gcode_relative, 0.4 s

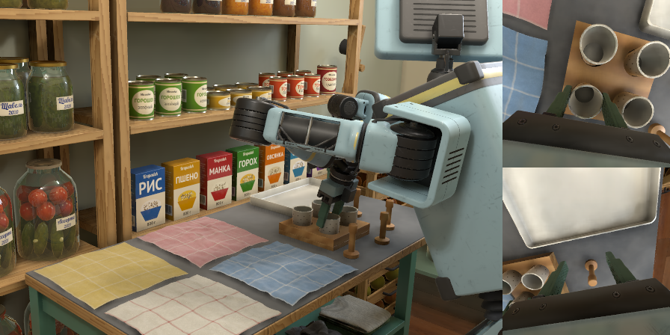R 491 -160 118, 0 1 -100, 2 -100 -1, 70. L 359 80 62, 26 0 -96, 1 -100 0, 54. Base. Camera -456 1316 575, 64 -73 -25, -74 -67 3

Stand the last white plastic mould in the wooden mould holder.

T2 G91 G1 X-0.1 Y0.0 Z0.4 A0.0 B0.0 C0.0 S70.7
